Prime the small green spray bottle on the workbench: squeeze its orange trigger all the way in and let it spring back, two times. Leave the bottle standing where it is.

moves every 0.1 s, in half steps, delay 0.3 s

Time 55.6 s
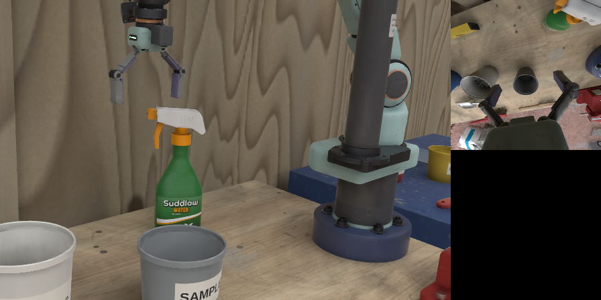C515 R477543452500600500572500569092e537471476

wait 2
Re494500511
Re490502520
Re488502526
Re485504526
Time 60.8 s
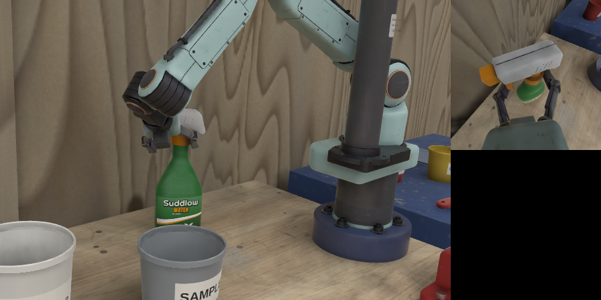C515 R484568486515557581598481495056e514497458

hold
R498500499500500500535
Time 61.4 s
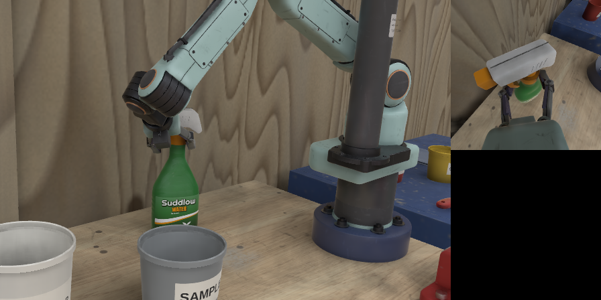C515 R484568486515557581598481495047e514497458

hold
hold
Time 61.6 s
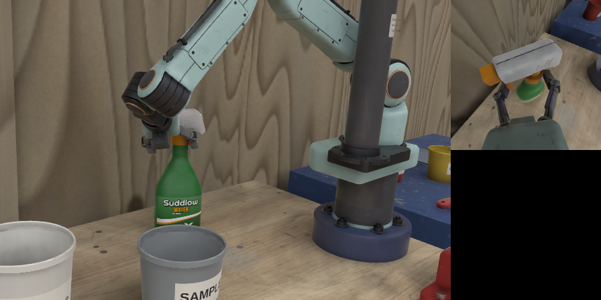C515 R483568486515557581598481495067e514497458

hold
hold
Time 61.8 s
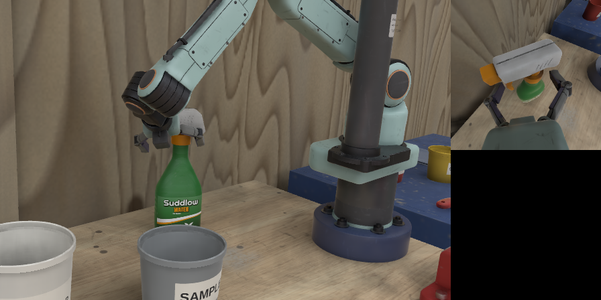C515 R483568486515557581598481495082e514497458

hold
hold
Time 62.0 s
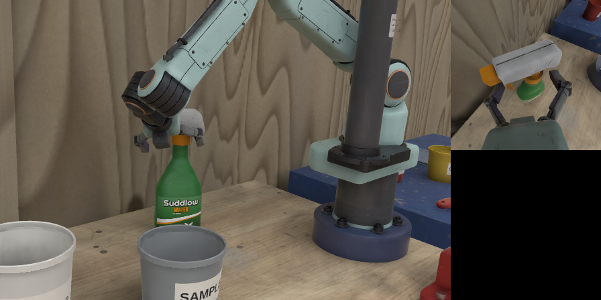C515 R483568486515557581598481495082e514497458

R500500500500500500460
R500500500500500500460
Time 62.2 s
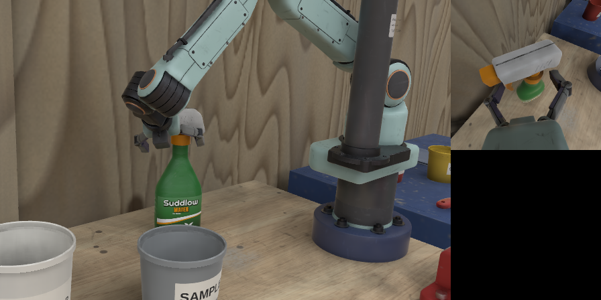C515 R483568486515557581598481495082e514497458

R500500500500500500460
R500500500500500500460
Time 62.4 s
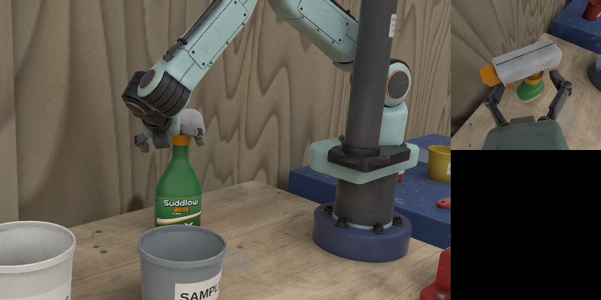C515 R483568486515557581598481495082e514497458

R500502500500500500471
hold
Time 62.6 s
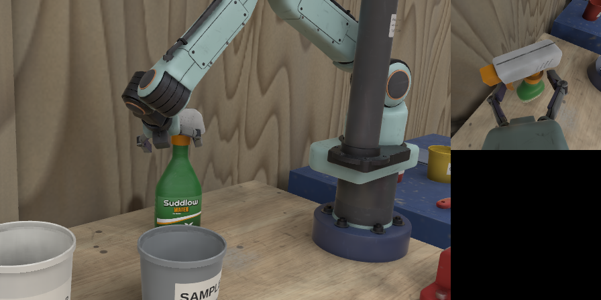C515 R483568486515557581598481495067e514497458

R500502500
hold
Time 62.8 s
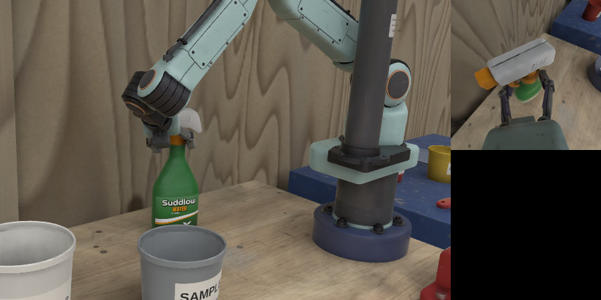C515 R483568486515557581598480495047e514497458

hold
R500500500
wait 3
R500500500500500500540
R500500500500500500540
R500500500500500500540
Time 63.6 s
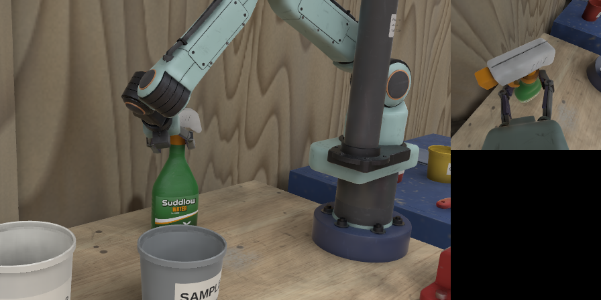C515 R484568486515557581598480495047e514497458

R500498500500500500530
R500500500
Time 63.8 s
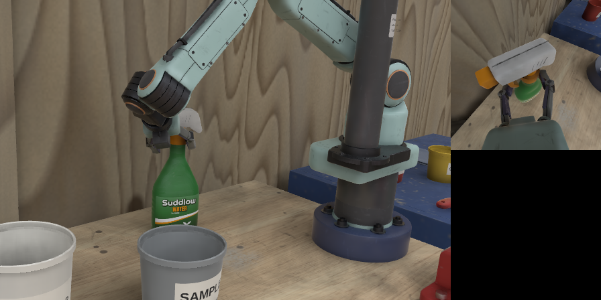C515 R483568486515557581598481495055e514497458

hold
R499500494497498500500
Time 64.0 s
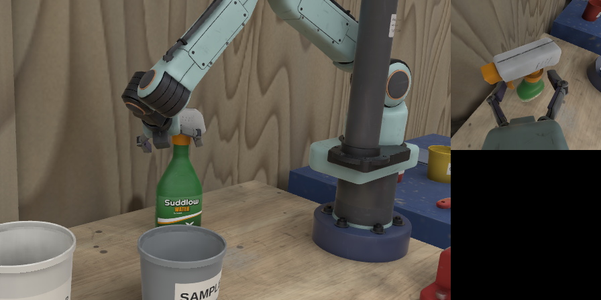C515 R484568486515557581598480495084e514497458

R498502483492494501500
R494500465483488502500
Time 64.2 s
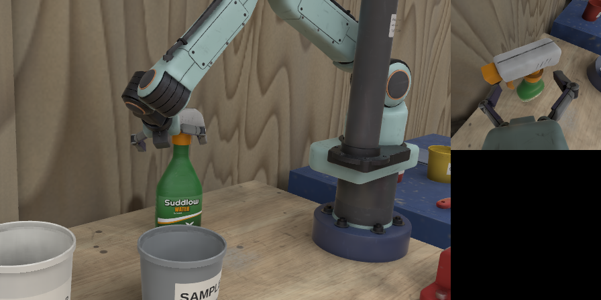C515 R483568486515557581598481495092e514497458

R488500446475480504500e525464504
R486494429466474505500e534454505
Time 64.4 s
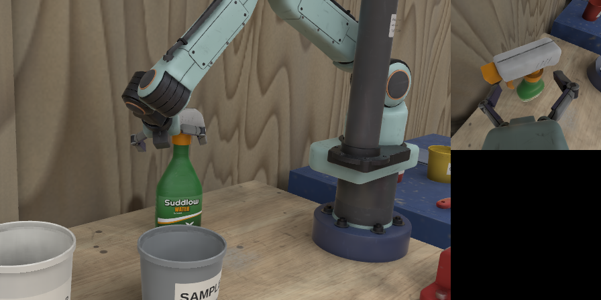C515 R483568486515558580598481496092e514497458

R484486418460470503500e540448510
R485474414459470502500
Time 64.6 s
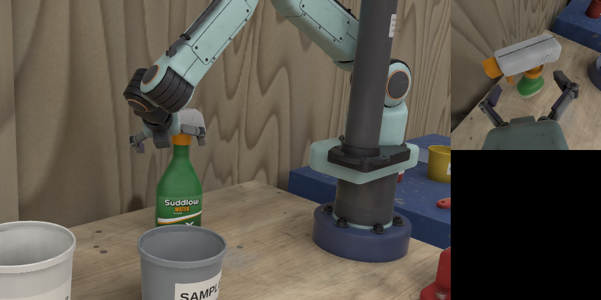C515 R483568484512561578598481499092e515496458

R486454419463472500500
R489442432468476499500
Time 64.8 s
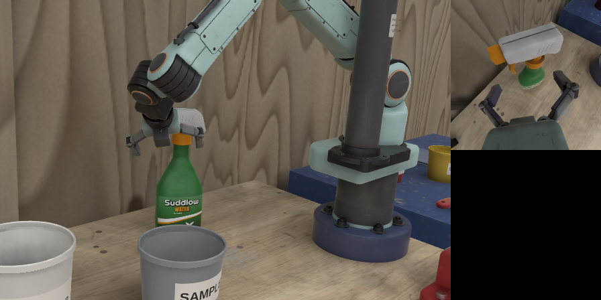C515 R482568478506567574598483508092e517493459

R492438451477482500500
R494448471486490499500
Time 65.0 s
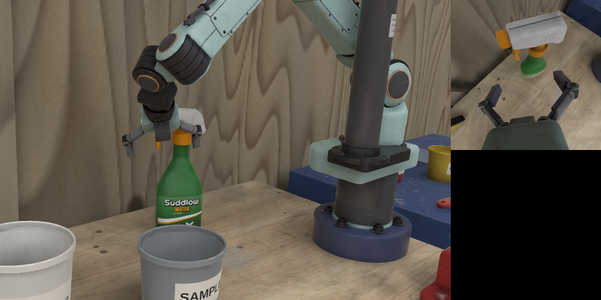C515 R481566472501575566597484517092e520489460

R496466485493494500500
hold
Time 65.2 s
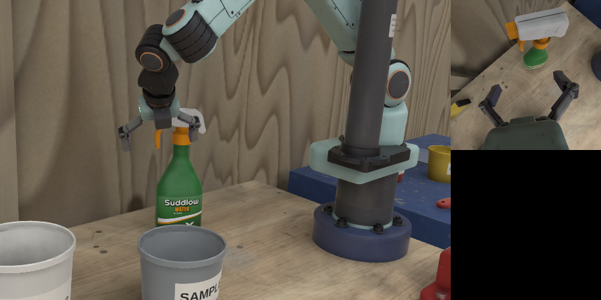C515 R480561467497580560596486524092e523486461

hold
R500498500
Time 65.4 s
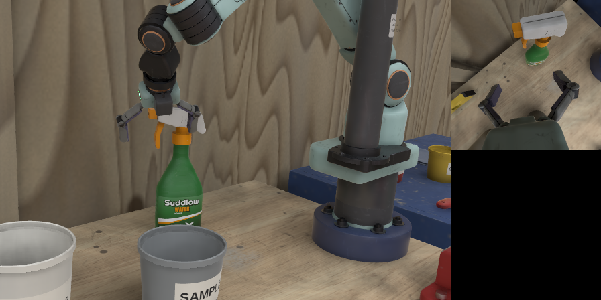C515 R479557464495582556595487528092e525483462

hold
hold
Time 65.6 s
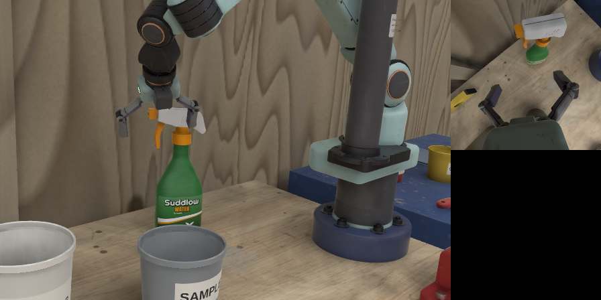C515 R479556464495583556595487528092e526482462

hold
hold
